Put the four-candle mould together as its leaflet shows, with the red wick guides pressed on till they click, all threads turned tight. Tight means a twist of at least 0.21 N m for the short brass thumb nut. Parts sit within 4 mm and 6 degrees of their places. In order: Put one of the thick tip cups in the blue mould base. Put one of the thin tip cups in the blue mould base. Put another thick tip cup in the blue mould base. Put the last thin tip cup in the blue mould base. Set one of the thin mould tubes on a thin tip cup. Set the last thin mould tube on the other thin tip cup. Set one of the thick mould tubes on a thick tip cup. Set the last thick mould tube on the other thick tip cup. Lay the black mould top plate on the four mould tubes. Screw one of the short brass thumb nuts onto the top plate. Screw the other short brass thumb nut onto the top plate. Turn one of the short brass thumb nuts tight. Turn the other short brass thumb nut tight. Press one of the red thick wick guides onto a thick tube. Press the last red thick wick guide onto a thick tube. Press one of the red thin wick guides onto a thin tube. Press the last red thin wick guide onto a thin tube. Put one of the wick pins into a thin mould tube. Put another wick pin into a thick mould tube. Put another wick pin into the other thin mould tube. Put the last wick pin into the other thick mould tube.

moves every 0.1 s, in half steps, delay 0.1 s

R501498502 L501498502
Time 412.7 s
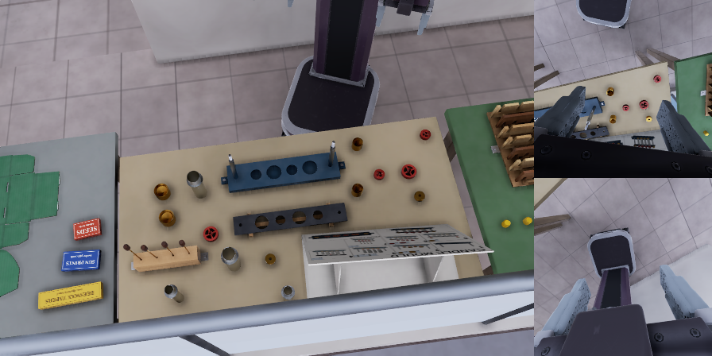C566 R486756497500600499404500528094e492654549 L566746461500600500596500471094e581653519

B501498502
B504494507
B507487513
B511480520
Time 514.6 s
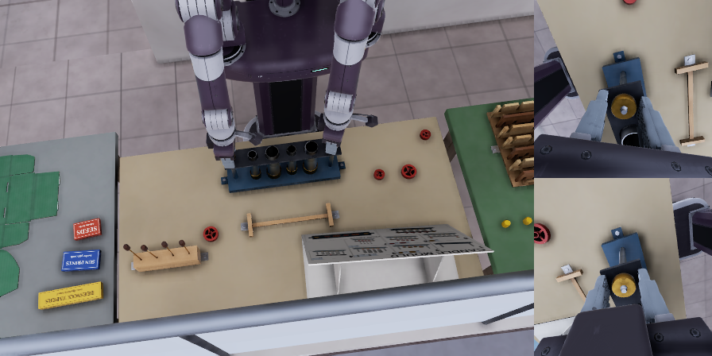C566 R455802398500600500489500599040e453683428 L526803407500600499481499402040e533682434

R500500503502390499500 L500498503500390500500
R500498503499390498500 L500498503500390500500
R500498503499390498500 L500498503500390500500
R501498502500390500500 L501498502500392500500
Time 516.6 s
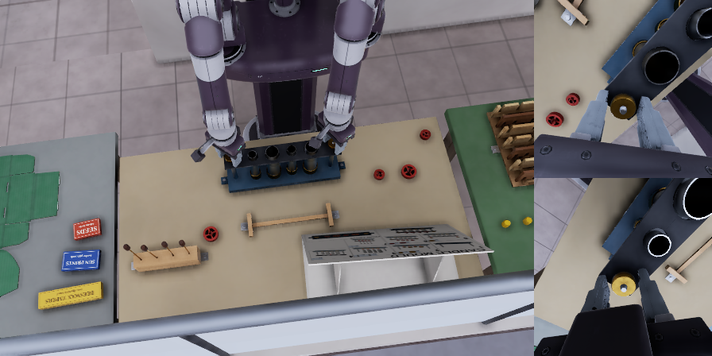C566 R455802398499600500584501446040e453683427 L526803407500600500436500577040e533682434

hold
hold
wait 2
L502498503
hold
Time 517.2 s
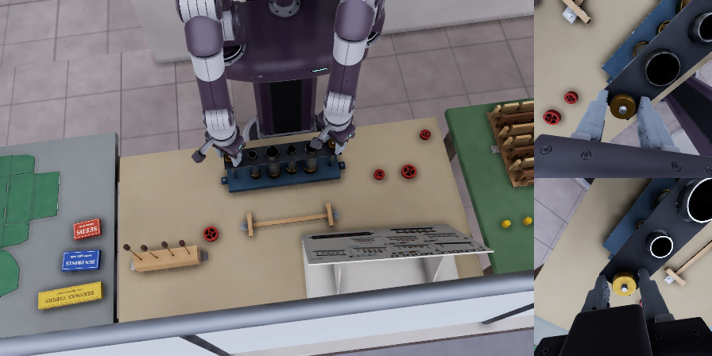C566 R455802398499600500585501447040e453683427 L526803407500600500435500576040e533682434

hold
hold
R501500502500500500460 L501500502500500500460
hold
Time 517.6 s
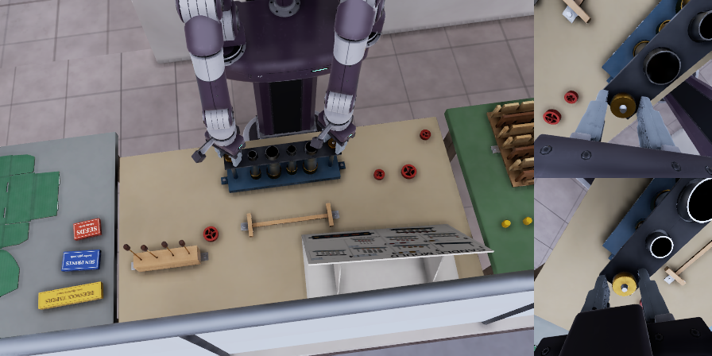C566 R455802398499600500585501447040e453683427 L526803407500600500435500576038e533682434

R501498502
hold
R500498503500526500500 L500498503500524500500
R500498503500570500500 L500498503500570500500
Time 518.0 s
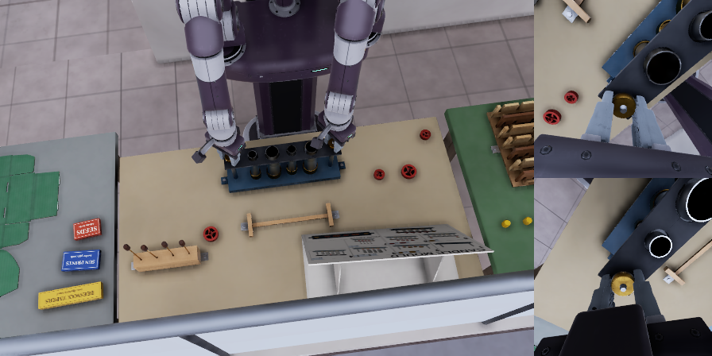C566 R455802398499600500584500445028e453683427 L526803407500600500437500577027e533682434

R500498503500600500500 L500498503500600500500
R500498503500608500500 L500498503500608500500
R500498503500610503500 L500498503500610500500
R500498503500608503500 L498498504500610500500
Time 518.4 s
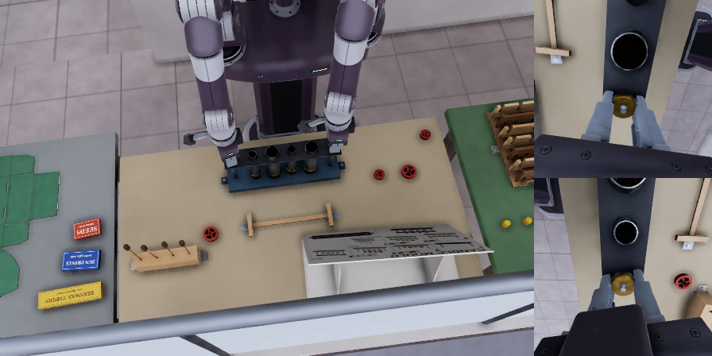C566 R455802398500600500525500403028e453683427 L526803407501600500505500600027e533682434

R501498502500610500500 L499498506500610500500
R501498502500612500500 L499498506500610500500
R501498502498610501500 L499498506500610500500
R500498500498610501500 L500498507502612499500
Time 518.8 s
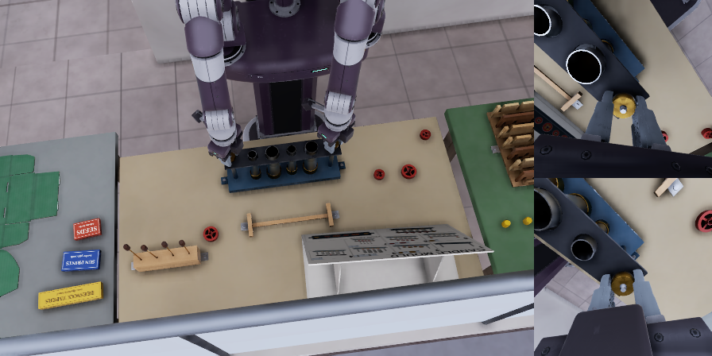C566 R455802398499600501445500416028e453683427 L526803407500600499577500564027e533682434

R500498500500610500500 L500498507502612499500
R500498500498612501500 L500498507502610499500
R500498500498610501500 L502498509502610499500
R498498501500610500500 L503498508502612499500
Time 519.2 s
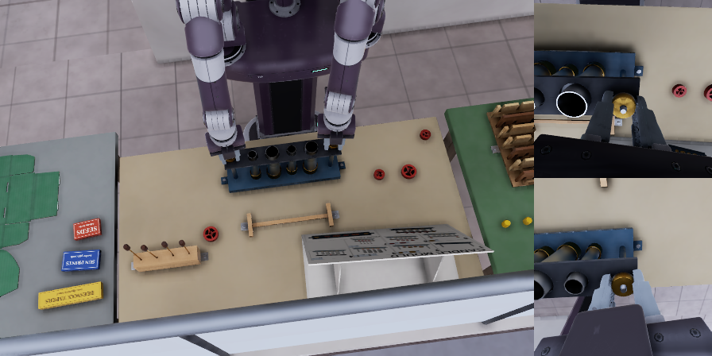C566 R455802398500600501401500484027e453683427 L526803406500600499599500486027e533682434

R498498501498610501500 L503498508502610499500
R498498501500610503500 L503498508502608499500
R498498501500610503500 L505498506500608497500
R498498501500612503500 L505498506500612497500
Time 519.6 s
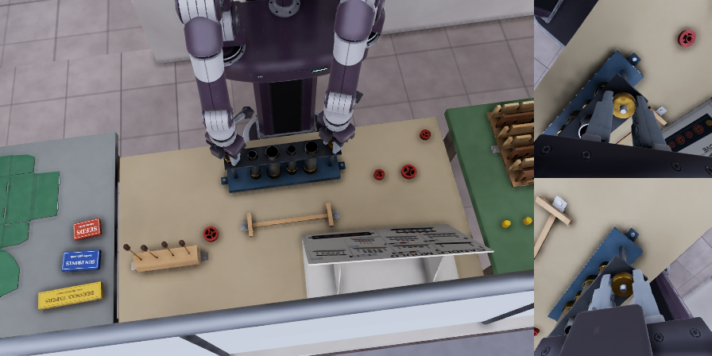C566 R455802398501600501422500562027e453683427 L525803407499600499557500418027e533682434

R498498501500612503500 L505498506500612497500
R498498501500610503500 L506498505500610497500
R498498501501610502500 L506498505499610498500
R498498501501612502500 L505498504499612498500
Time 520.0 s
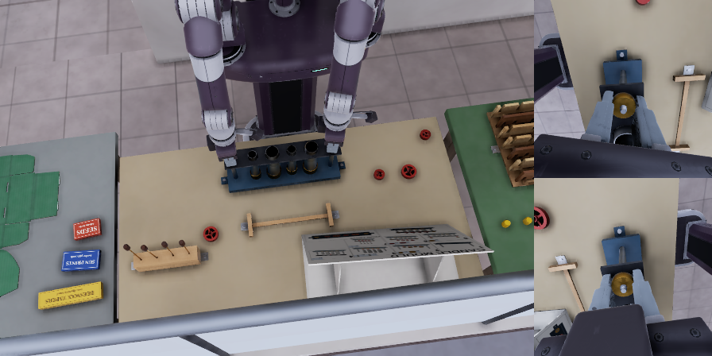C566 R455802398501600500493500600027e453683427 L525803407499600499477499403027e533682434

R498498501501612502500 L505498504499612498500
R497498502501610502500 L507498502499610498500
R497498502502610503500 L506498501499610498500
R498498501502612503500 L504498502499612498500
